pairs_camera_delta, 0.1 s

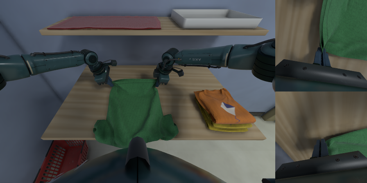R 117 -43 643, -14 52 84, 1 85 -53, 3. L -156 -45 639, 29 50 81, -1 85 -52, 3. Base. Head 0 45. Camera 1259, 0 -71 -71

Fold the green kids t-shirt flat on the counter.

R: position x=+0 y=-1 z=+4 rotation rx=-0.5 ry=+0.3 rz=+0.3 grip=-1 | L: position x=+0 y=-2 z=+6 rotation rx=-0.5 ry=+0.0 rz=+0.0 grip=-3 | base forward=+0 left=+0 turn_left=+0.0
